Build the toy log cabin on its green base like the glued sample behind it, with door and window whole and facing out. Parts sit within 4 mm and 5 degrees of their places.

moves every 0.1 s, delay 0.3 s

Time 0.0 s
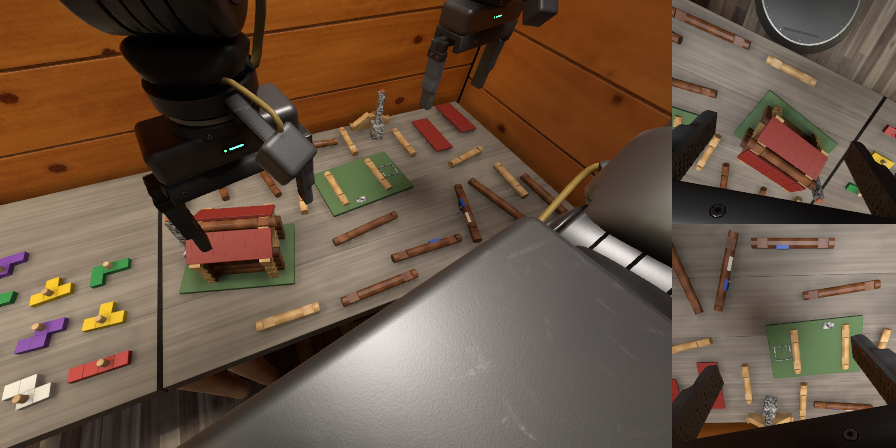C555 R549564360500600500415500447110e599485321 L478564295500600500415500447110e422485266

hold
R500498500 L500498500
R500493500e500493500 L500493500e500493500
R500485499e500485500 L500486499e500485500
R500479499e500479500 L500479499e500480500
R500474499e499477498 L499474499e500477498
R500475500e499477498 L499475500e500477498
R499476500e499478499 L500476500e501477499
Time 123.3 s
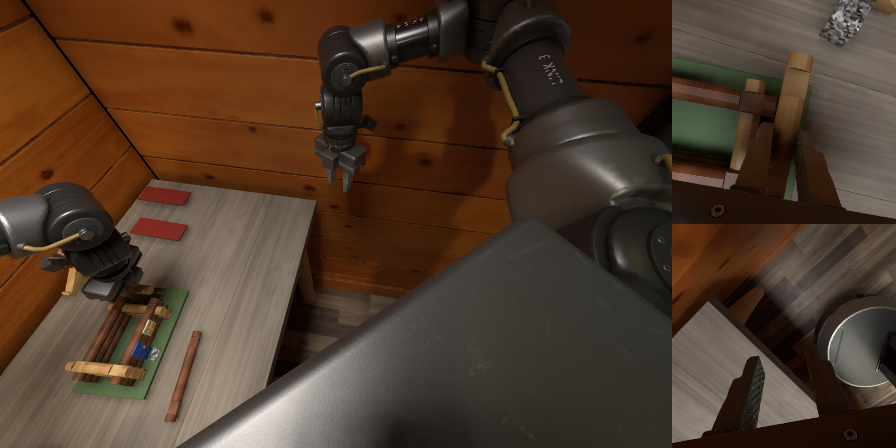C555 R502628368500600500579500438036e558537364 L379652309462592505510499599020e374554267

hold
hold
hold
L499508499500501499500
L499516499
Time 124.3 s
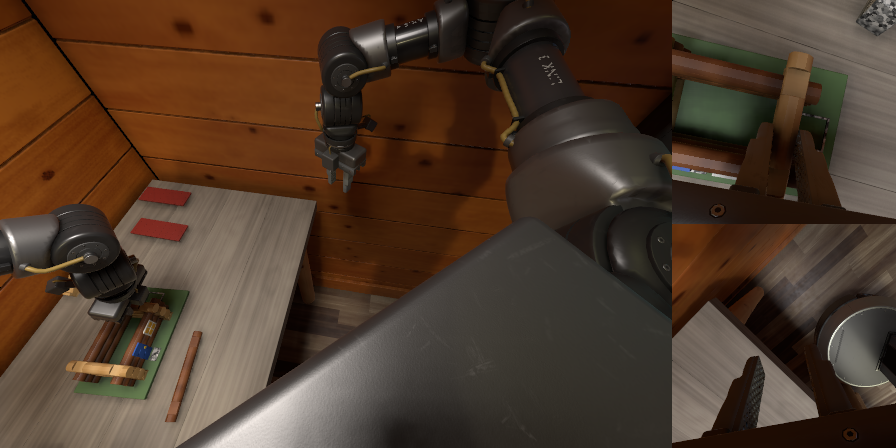C555 R502628368500600500579500438036e559537364 L382657301463593503509500600020e374554267

L500503500
hold
hold
L500502500500500500516
hold
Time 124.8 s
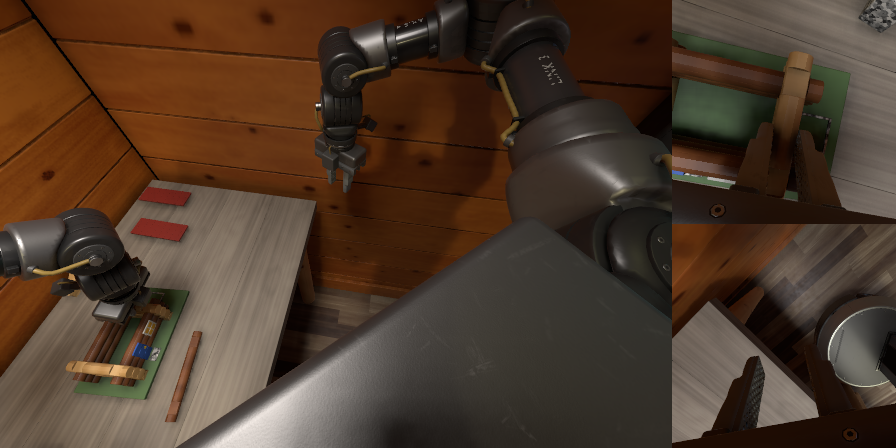C555 R502628368500600500579500438036e558537364 L382659301463593503509500600020e374556268

hold
hold
L500495499
L500488499
L497480495
L491473486
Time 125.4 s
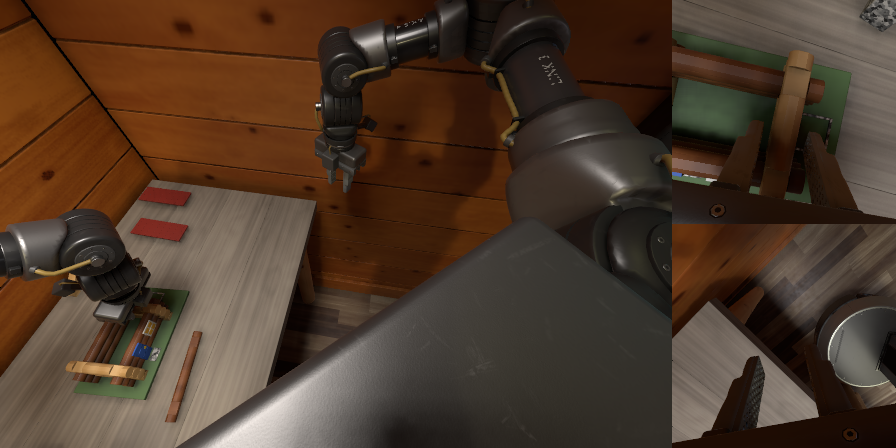C555 R502629368500600500579500438036e559537364 L382660301463593503509500600036e375556268

L484473475500500499500
L477480465499499498500
L474488459499499496500e471485457
L473493457499498494500
L473496456499498493500
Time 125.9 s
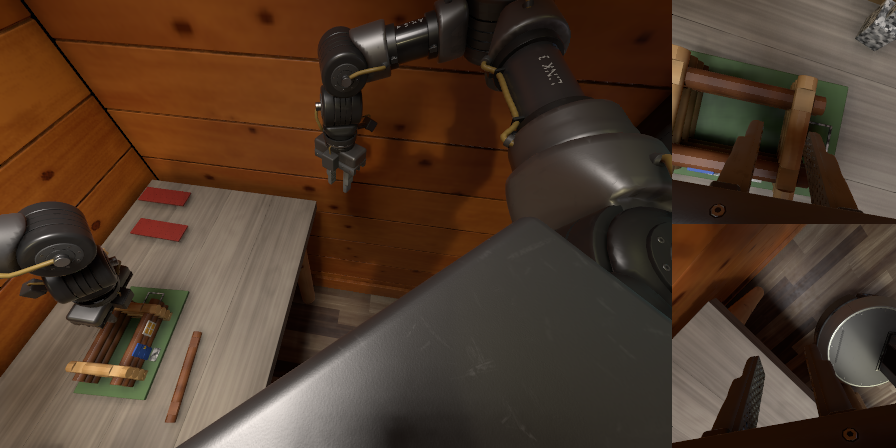C555 R502629368500600500579500438036e558537364 L378649296463593504509500600036e369548261

L473498457500497494500
L473501456500497494500
L473503457500498493500
L473505457499498493500e487510435
L474506457499497493500
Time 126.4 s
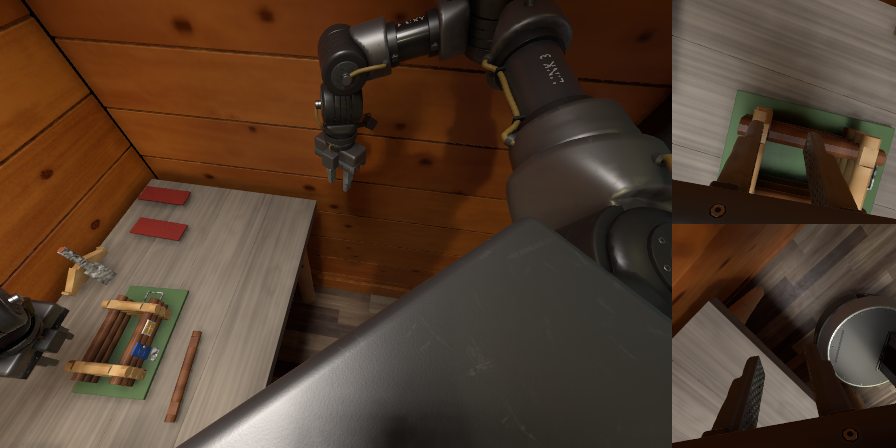C555 R502628368500600500579500438036e559536364 L364645273472596502505500600036e354543233

L474510457500497493500
L474512458500498494500e500515444
L475517460500498494500
L477522462500497494500
L481527468500497494500
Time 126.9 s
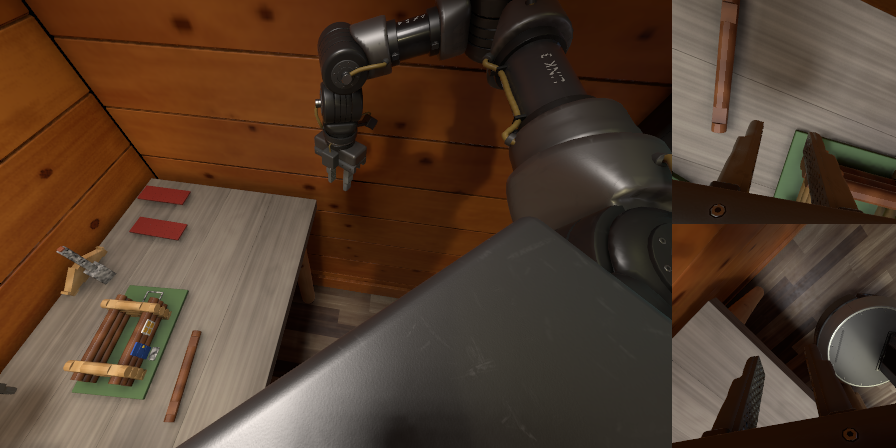C555 R502627368500600500579500438036e559536364 L350647251485599500501500600036e348547200

L487528478500498494500
L492523487500499495500
L496516494500499497500
L499509497500499498500
L500504499
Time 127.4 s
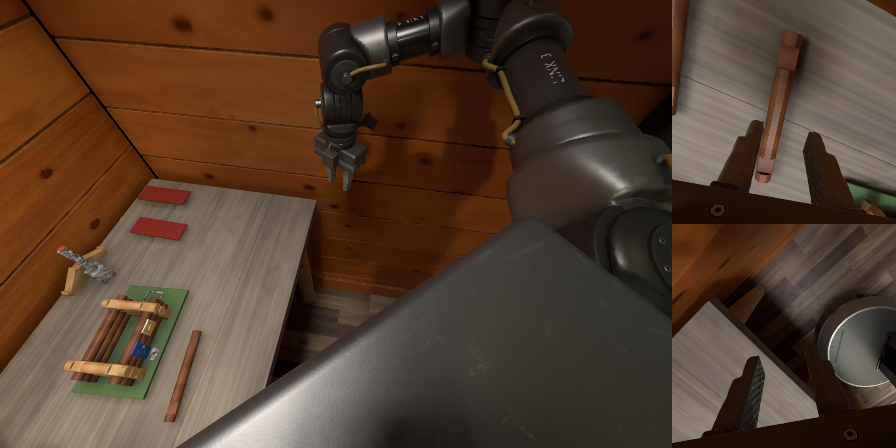C555 R502627369500600500579500438036e559536364 L339660233497600500496500600036e349555184

hold
hold
hold
L501511501
L501522502
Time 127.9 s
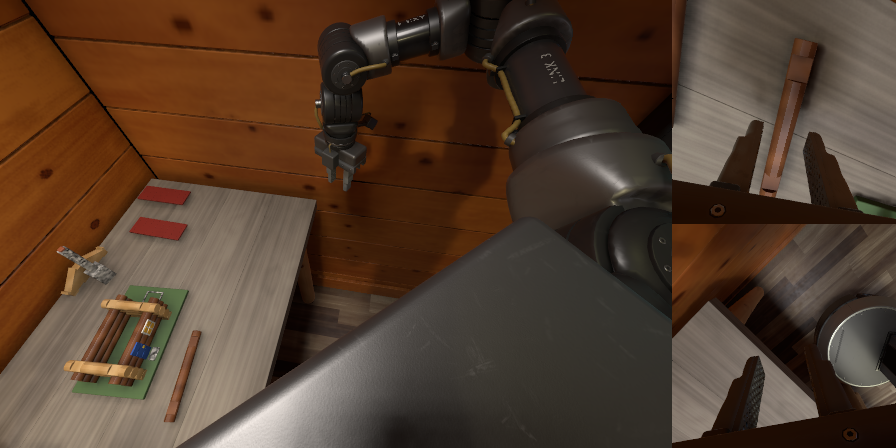C555 R502627368500600500579500438036e559536364 L338664231500600500495500600036e349556185

L501523502
L500519501
L500513500
L500509499
L501504500
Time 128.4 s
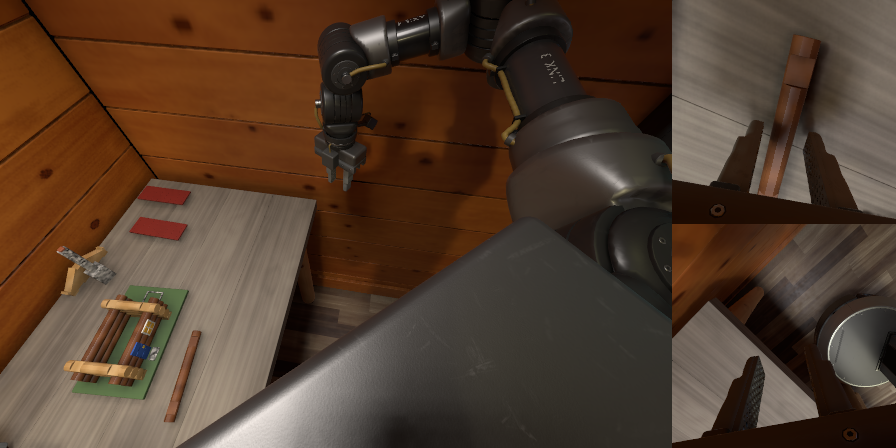C555 R502627368500600500579500438036e559536364 L339672232500600500495501600036e349560188

hold
L500500500
hold
L500500500500500500477
hold
hold
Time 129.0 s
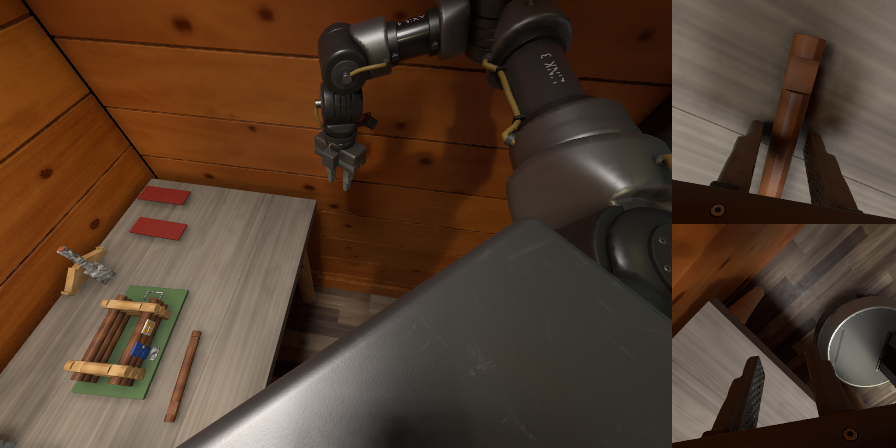C555 R502627368500600500579500438036e559536364 L339676232500600500495500600036e349562190

hold
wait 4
L500499499
L500493500
L501484501500501500500
L505471505500506500500
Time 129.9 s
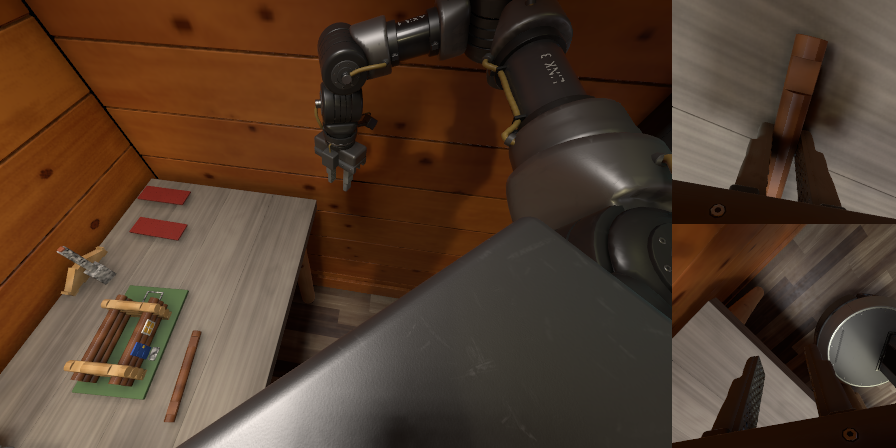C555 R502627368500600500579500438036e559536364 L339676232500600500495500600020e349562190

L510461510500513500500
L517460519500520500500
L525466526500526500500
L530473532500529500500
L532479536499530500500e496488534
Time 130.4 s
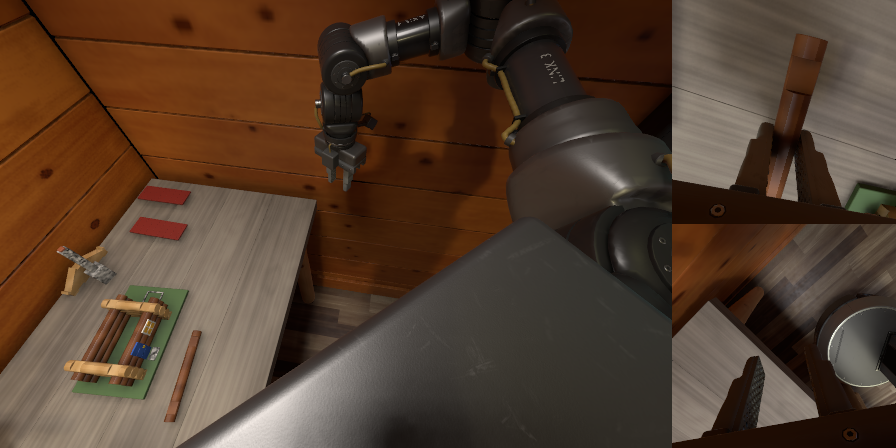C555 R502627369500600500579500438036e559536364 L341662235500600500508500600020e349557186

L533485537499530500500e497489540
L535488537500530500500e499491541
L536492537500530499500
L536493539500530499500
L536496539500530500500
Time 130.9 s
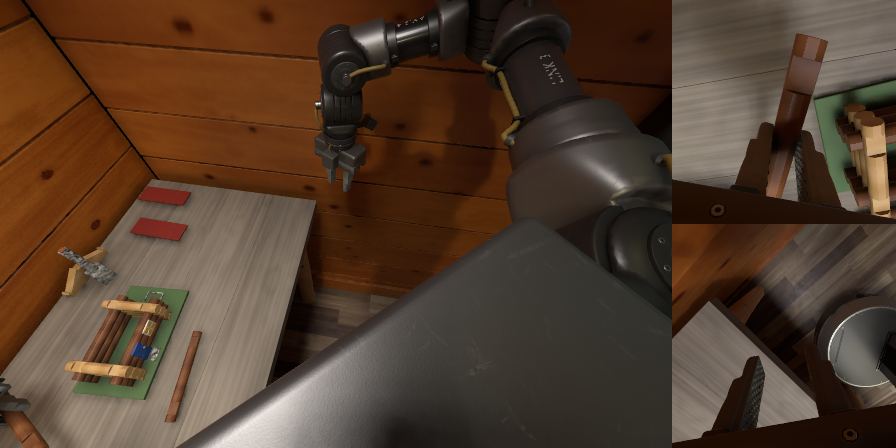C555 R502628368500600500579500438036e559536364 L358651252499600500558501581020e348551199

L535497538500529500500
L535499537500529500500e513496550
L534501537500529499500
L530504533500529500500
L524506525501526500500
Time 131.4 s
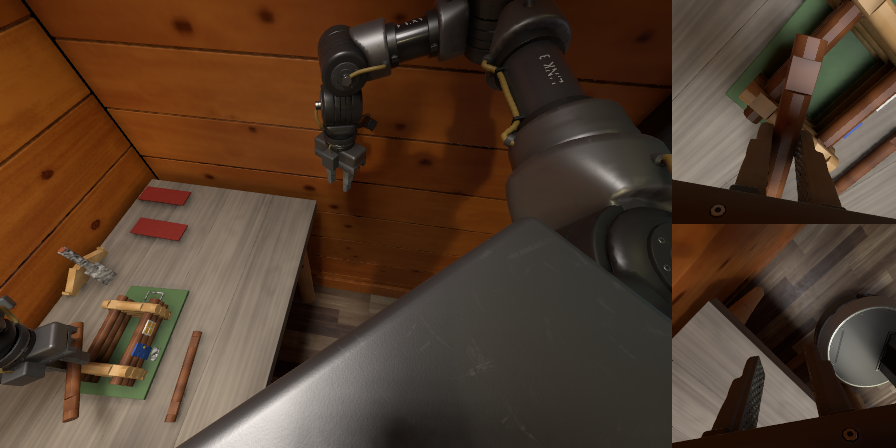C555 R502628368500600500579500438036e559536364 L376648272499600500592501538020e350550224

L516506517501519500500
L508505509500511500500
L504503504500506500500
L501501501
hold
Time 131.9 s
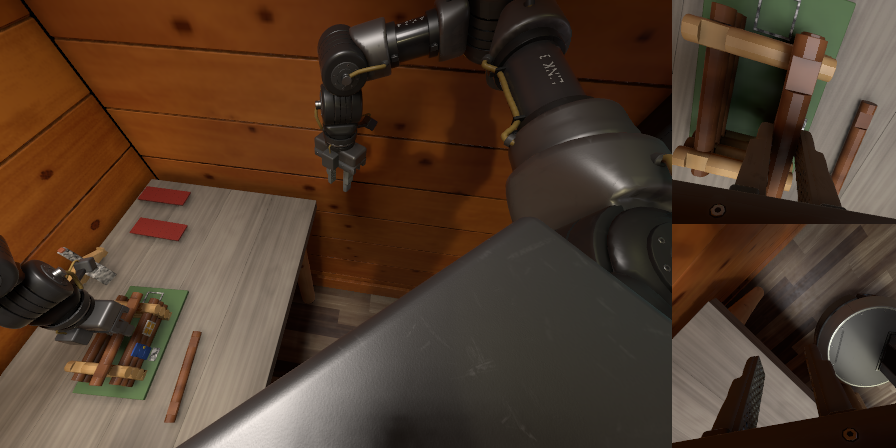C555 R502628368500600500579500438036e559536364 L389651286499600500600501495020e358550244

hold
L500508500500499499500
L500515500
L500514499
L500508500
L500505500
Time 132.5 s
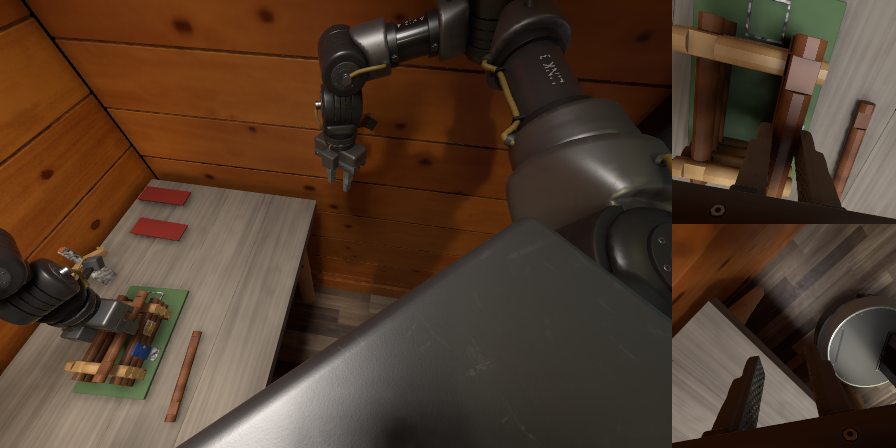C555 R502628368500600500579500438036e559536364 L390653287500600500600500492020e358552246

L500504500
L500504499
L500503500
hold
L500500500
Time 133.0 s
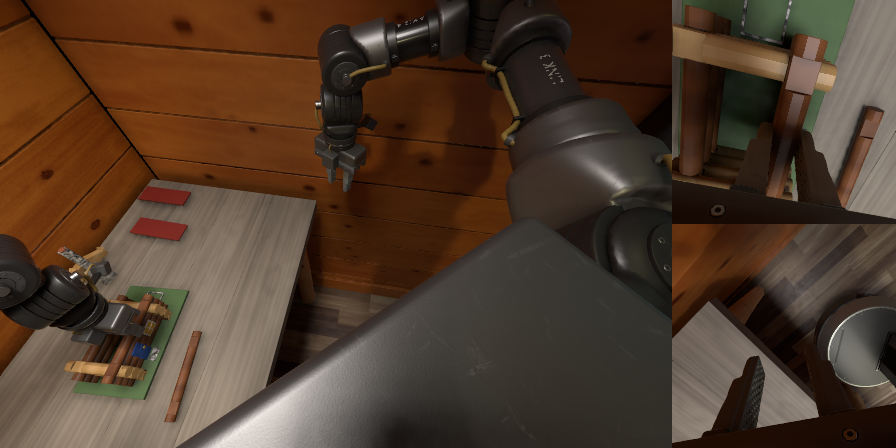C555 R502628368500600500579500438036e559536364 L390658287500600500600500492020e359555246

hold
hold
L500500500500500500516
hold
hold
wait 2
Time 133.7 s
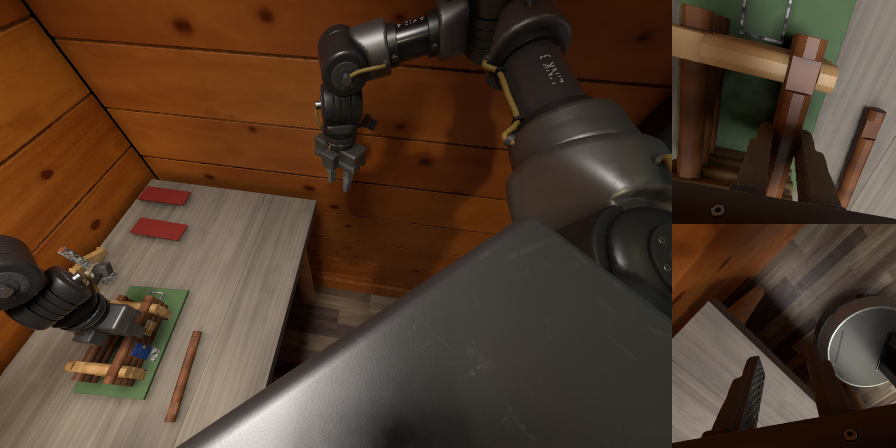C555 R502628368500600500579500438036e559536364 L390658287500600500600500492020e359556246

hold
L500496500
L500489500
L496481495
L490474485
L482473475500497500500e486478469
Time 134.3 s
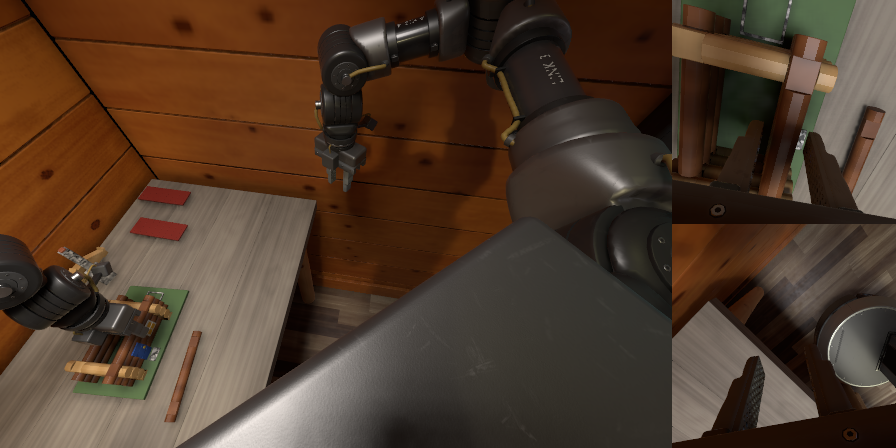C555 R502628368500600500579500438036e559536364 L390657287500600500600500492036e359555246

L475480465500493500500e484482459
L471488460500487500500
L470493458500482500500
L469495458500479500500
L469497458499477500500
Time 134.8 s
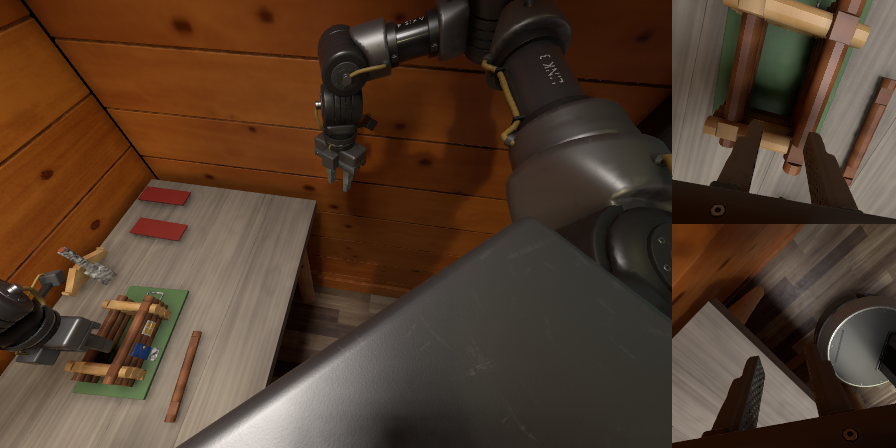C555 R502628368500600500579500438036e559537364 L381646275500600500600500499036e353547233

L469498458499477500500
L469500458500477500500
L469501458500477500500
L470502458500478500500
L470503459500478500500
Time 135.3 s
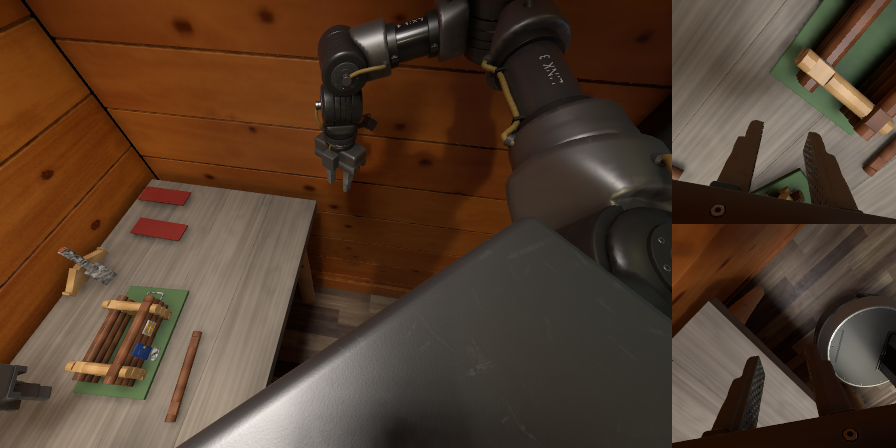C555 R502628368500600500579500438036e559537364 L365644253500600500592500538036e348547205

L469505459499478500500
L470506459499478501500
L470508459500478501500
L470510459500477500500
L471513460500477500500
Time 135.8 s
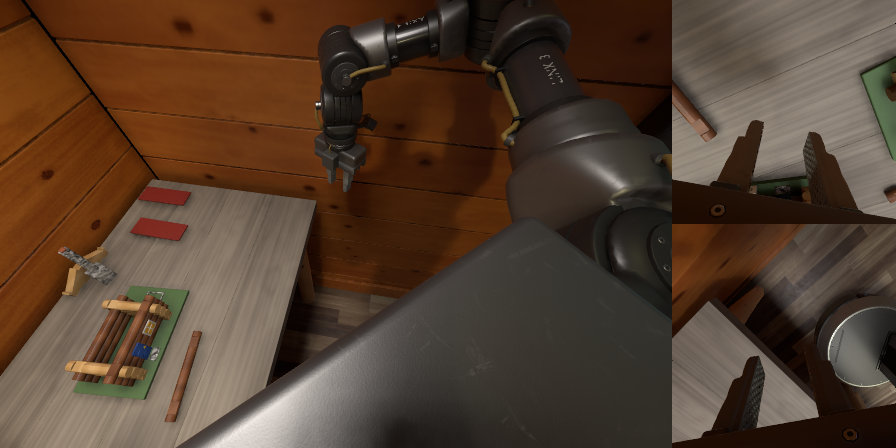C555 R502628368500600500579500438036e559537364 L348646231501600500569499572036e350550178

L471517461500477501500
L473522464500478501500
L477525469499478500500
L482526477499479500500
L489522486500483501500
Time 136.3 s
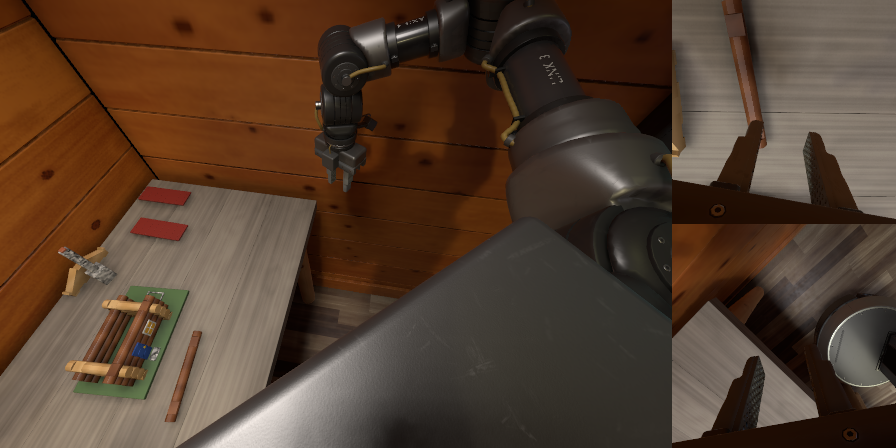C555 R502628368500600500579500438036e559537364 L333653210500600501533499594036e356554163

L494516493500488501500
L498509497500494500500
hold
hold
L500500500500500501500
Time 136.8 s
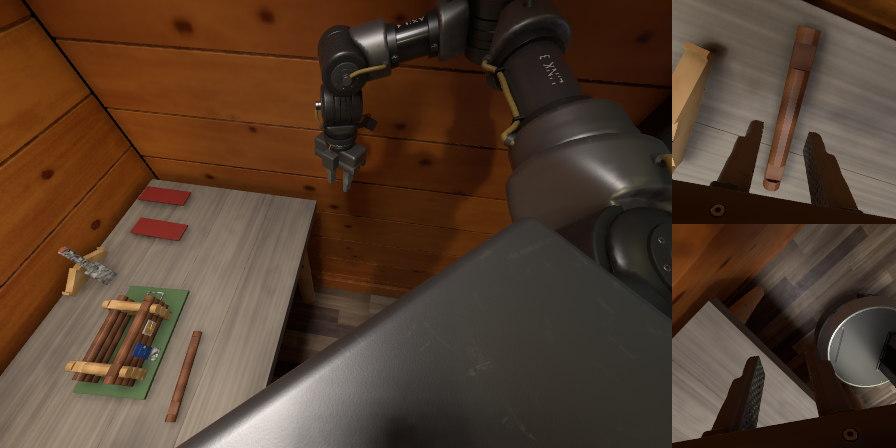C555 R502628368500600500579500438036e559537364 L326664201500600500503500600036e356556163

hold
hold
L502510503
L503521505
L502523504
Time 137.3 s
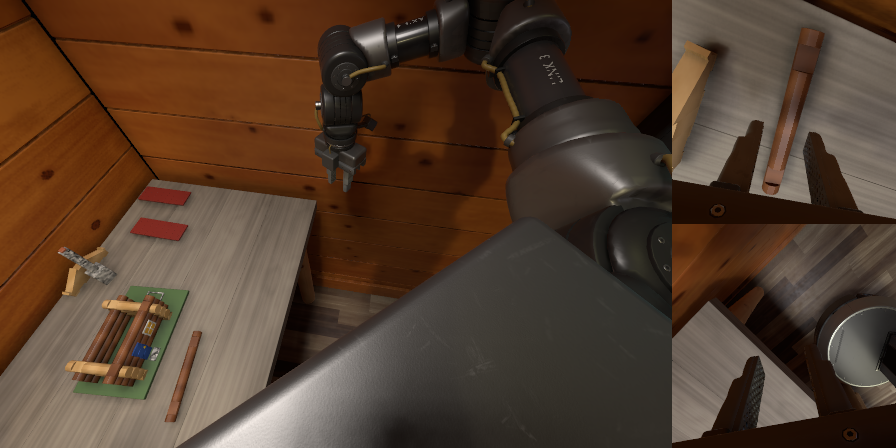C555 R502628368500600500579500438036e559537364 L326665200500600500502500600036e356556163

L500519501
L500514500e500508504
L501509499e499507503
L501504499
hold
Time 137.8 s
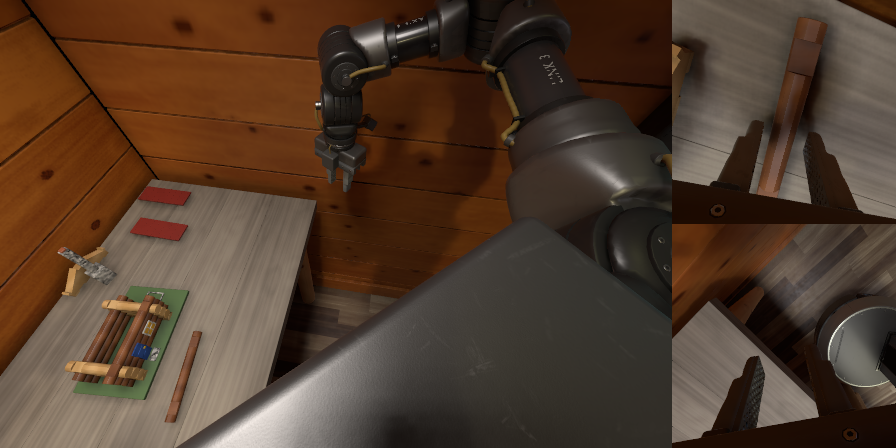C555 R502628368500600500579500438036e559537364 L326674202500600500502500600036e354559169

L500500501
hold
L500500500500500500477
hold
hold
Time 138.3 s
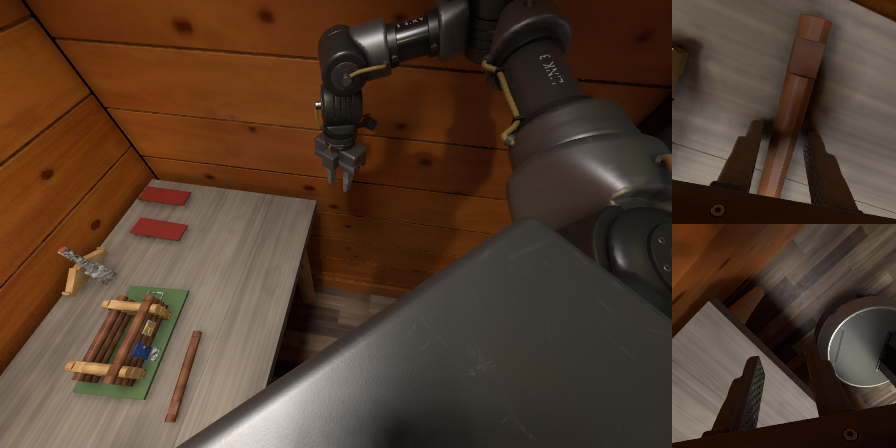C555 R502628368500600500579500438036e559536364 L326676202500600500502500600036e354561170

hold
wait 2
L500499500
L500492500
L501484501501501500500
L506472509500506500500
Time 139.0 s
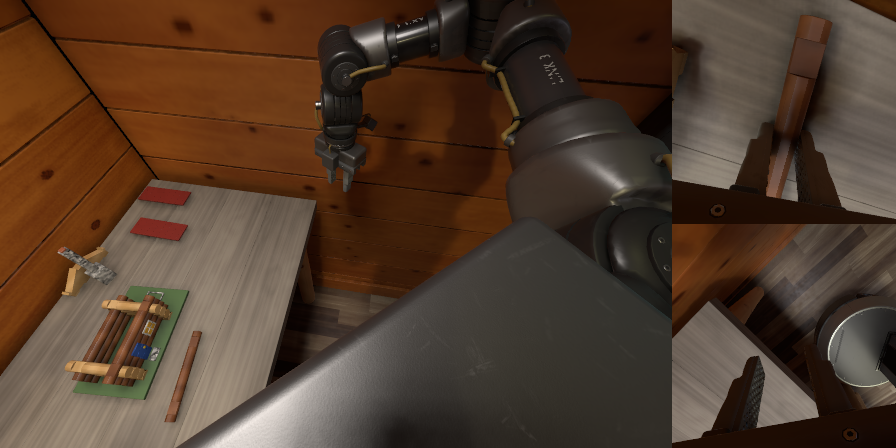C555 R502628368500600500579500438036e559536364 L326676202500600500502500600020e353561170

L511465519500511500500
L516467532500517500500
L521473540500523499500
L523480546499525499500
L524485547499525500500
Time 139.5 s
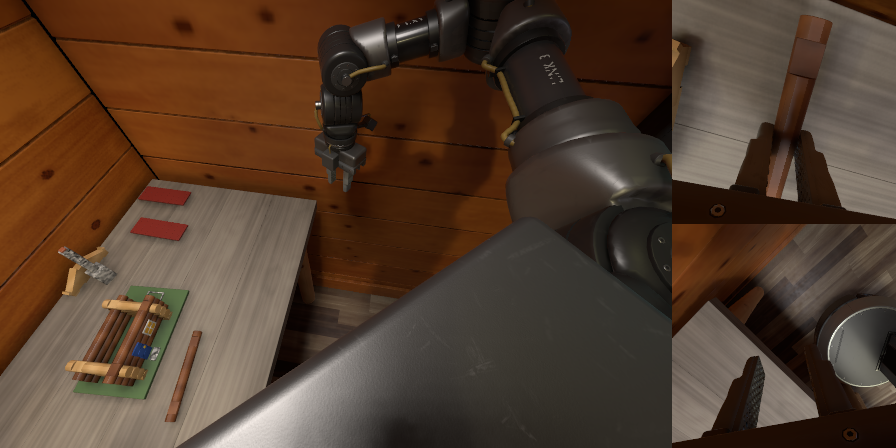C555 R502628369500600500579500438036e559537364 L329666206499600501511500599020e355557166

L524489547500525500500
L525491547500525500500e490497538
L525492547500525500500e491496542
L525493548500525499500e493496544
L525495548500525499500e495498546
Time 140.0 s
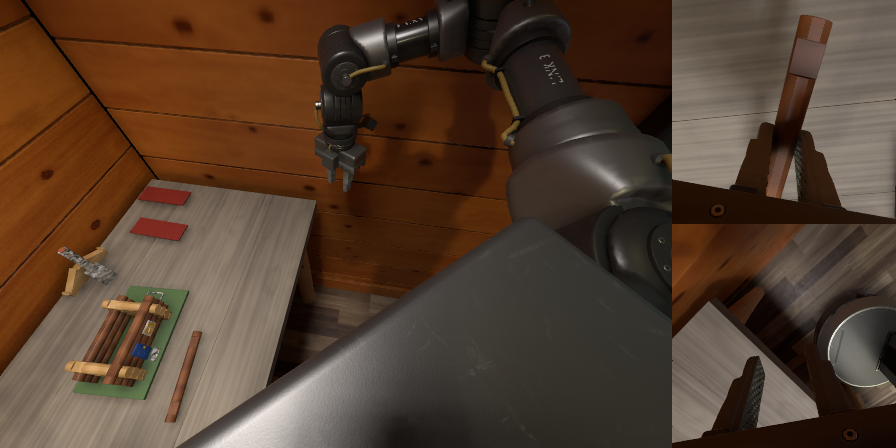C555 R502628368500600500579500438036e559536364 L340655229499600500552500585020e351556177

L525495548501525500500e497498549
L526496548501525500500
L525496547501525500500
L525498548500526500500
L524498546500525500500
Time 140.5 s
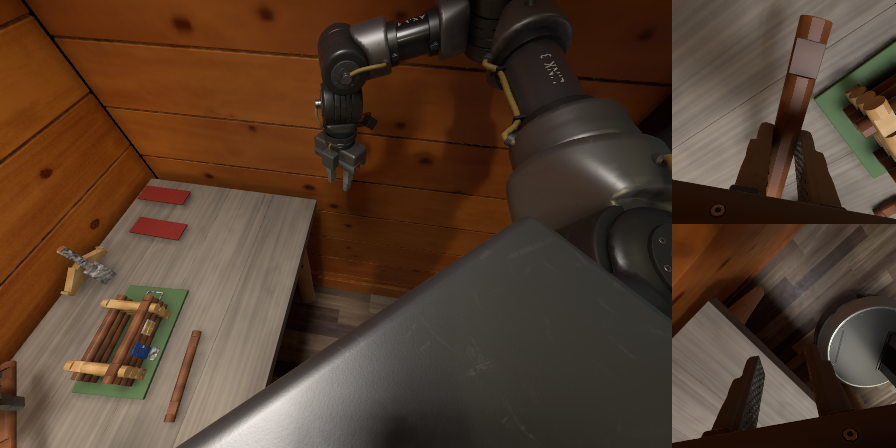C555 R502627368500600500579500438036e559536364 L354651254500600500585500552020e348553201

L522499540500523500500
L517499532500521500500
L512499522500516500500
L507499513501510500500
L503500506501505500500
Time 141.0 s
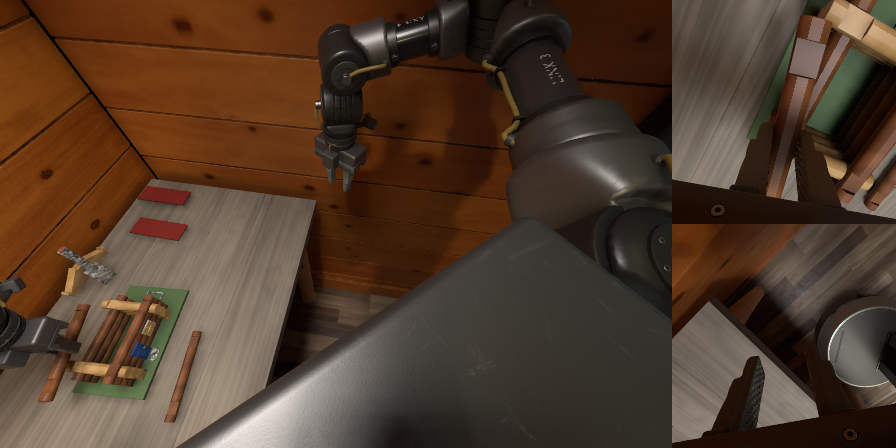C555 R502628368500600500579500438036e559536364 L367650278500600500600500509020e351554226

hold
hold
hold
L500509500499500500500
L499517501
